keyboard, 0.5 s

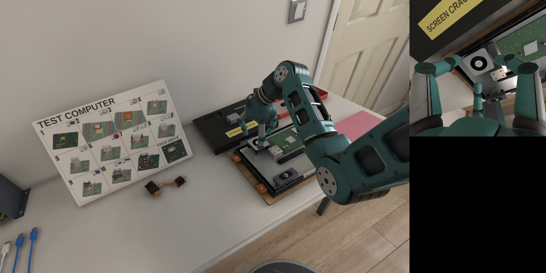R 122 477 502, -1 100 -1, 83 1 -56, 73, tips 0 -45 152, 39 23 152, -39 23 152. Base. Camera 559, -9 67 74, 99 13 0

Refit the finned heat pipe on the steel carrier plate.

> a94 r4 s36 q6 x25 thumb 0 10 -1 index -11 -6 -2 middle 11 -6 -2
